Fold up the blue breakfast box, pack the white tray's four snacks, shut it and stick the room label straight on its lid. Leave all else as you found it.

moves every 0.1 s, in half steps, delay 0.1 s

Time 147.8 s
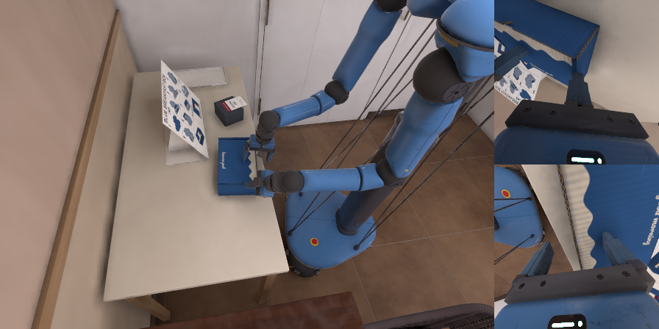C553 R516731434485599499401485495094e593672475 L506728398438570536491539408000e621674380

R494446550490488501460 L507444440498500500540
R497478580486482503500 L524458424500500500540
R500494596483482507460 L531472416500500500540
R498498598483484509460 L531482416500500500540
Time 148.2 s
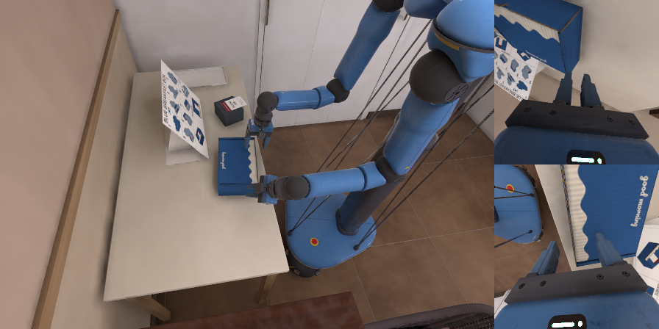C553 R515723447485598489402484486063e597674480 L509718384439571535491538408028e622674383

R494500596485484509500 L529486414
R492502594487486511500 L527488412
R492504594489488515500 L527488412
R494502596491488517500 L527488418
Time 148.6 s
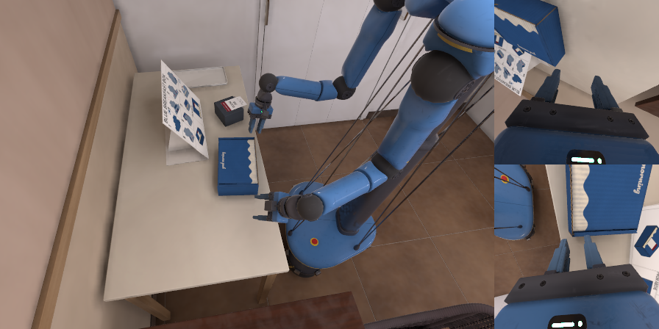C553 R514723469479595476406474478030e605675486 L515715365439571536491539408060e619674387

R496500598491490517500 L518492449
R494500598492490519500 L507496483
R494500598494492522500
R492502598496492524500
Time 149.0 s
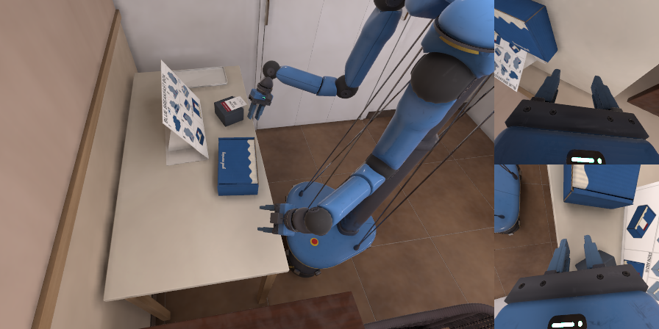C553 R513722490468589467413459473030e608675489 L519713356439571536491538408060e615675387

R492502598498492526500
R492500598500494526500
R492498600504494526500
R492498600504494528500
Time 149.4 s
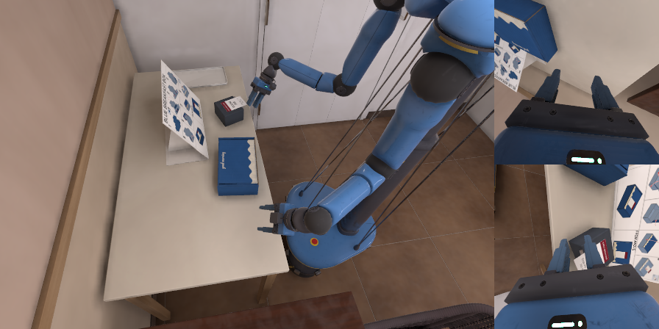C553 R511723512453580463424442470030e607675492 L518713356439571535491538408060e615675387

R492498600506494529500
R494500594508494527500
R495500558505498516500
R499500518
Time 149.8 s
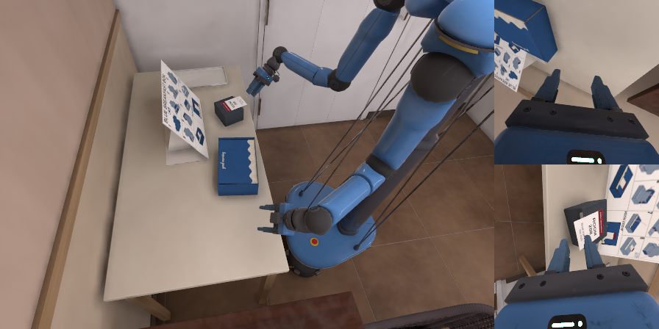C553 R509722533440571463439429464030e603674498 L518713356439571535491538408060e615675387

R500500498502500500500
hold
hold
hold
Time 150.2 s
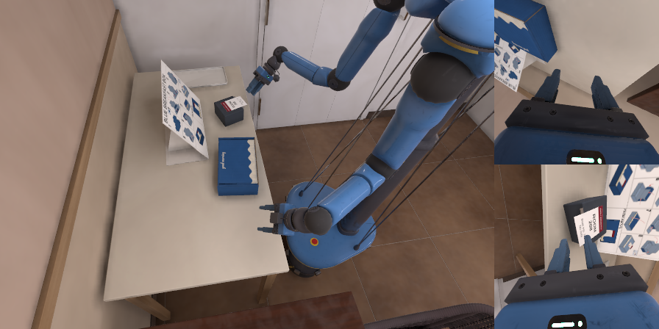C553 R509722533439571464440429464030e602674499 L518713356439571535491538408060e615675387

R475528486
R450554472
R446542468
R454514472500500500492
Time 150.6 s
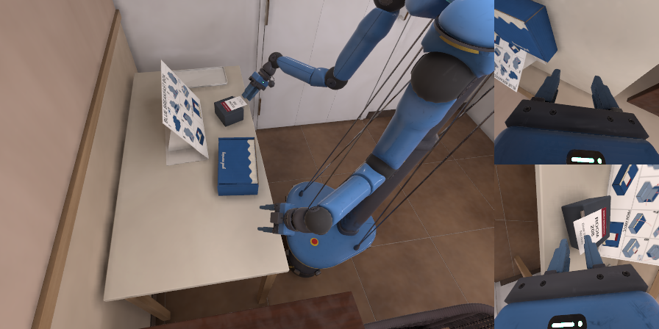C553 R502729529439571464439429464030e600673500 L519713356439571535491538408060e615675387

R471492482
R487482493500500500478
R496480498
R498484498
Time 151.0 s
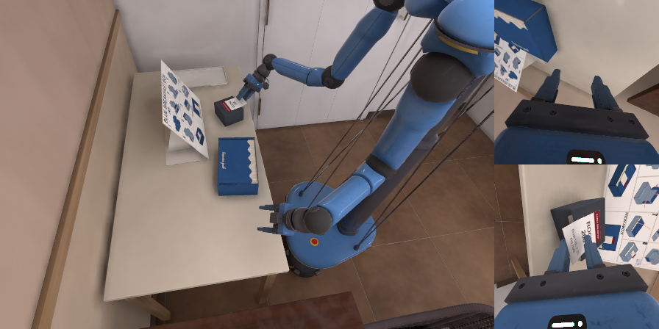C553 R497728526439571464439429464028e596673501 L518713356439571535491538408060e615675387

hold
R498500500
R498500500500500500494
hold
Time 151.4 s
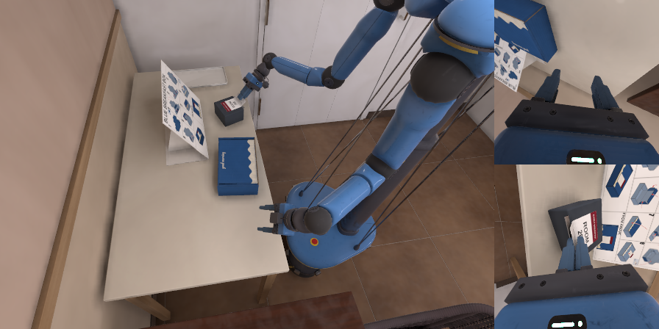C553 R497727526439571464439429464001e596673501 L518713356439571535491538408060e615675387

R500494500
R496478498
R492460495
R492446495
